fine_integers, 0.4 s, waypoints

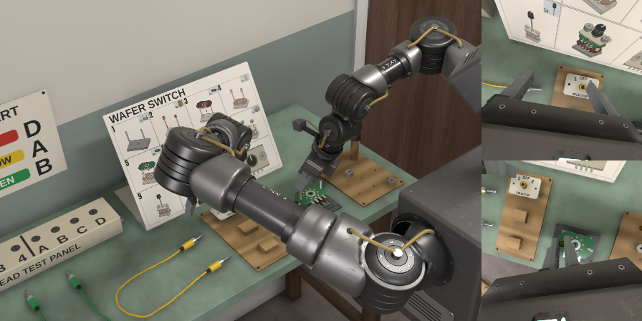R 547 30 100, 38 20 -90, 45 -89 0, 11. L 662 229 75, 46 0 -89, 0 -100 0, 100. Base. Camera -419 842 1120, 67 -44 -60, -58 -81 -6
54699,2969,9957,-28843,-6919,-6511,1094,66197,22948,7523,30482,77,7436,10014,0,0,0

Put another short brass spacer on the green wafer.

54755,3461,9949,-28785,-6913,-6547,793,66147,22829,7562,30512,72,7437,10014,17,0,9
